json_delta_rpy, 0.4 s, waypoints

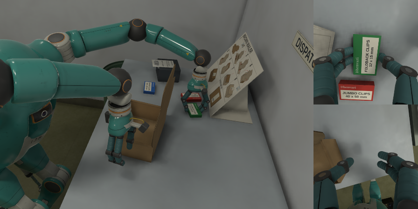R 480 -113 938, 13 -2 -99, -17 -99 0, 50, tips 0 -34 145, 12 33 146, -12 33 146. L 657 362 818, 6 -14 -99, -91 -41 0, 49, tips 0 34 145, 12 -32 147, -12 -33 146. Base. Camera 635 -673 1537, -12 81 -58, 97 22 12

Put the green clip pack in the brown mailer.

{"right": {"position": {"x": 0.1, "y": 0.1, "z": 0.0}, "thumb": {"thumb_x": 0.0, "thumb_y": -0.1, "thumb_z": 0.1}, "index": {"index_x": 0.0, "index_y": 0.2, "index_z": 0.0}, "middle": {"middle_x": 0.0, "middle_y": 0.1, "middle_z": -0.1}}, "left": {"position": {"x": -0.9, "y": 0.4, "z": 22.0}, "rotation": {"roll": -0.1, "pitch": 0.3, "yaw": 0.0}, "grip": 0.27, "thumb": {"thumb_x": 0.0, "thumb_y": -8.0, "thumb_z": -1.8}, "index": {"index_x": 0.0, "index_y": 8.0, "index_z": -2.0}, "middle": {"middle_x": 0.0, "middle_y": 7.9, "middle_z": -1.0}}, "base": {"forward": -0.1, "left": 0.0, "turn_left": 0.0}}
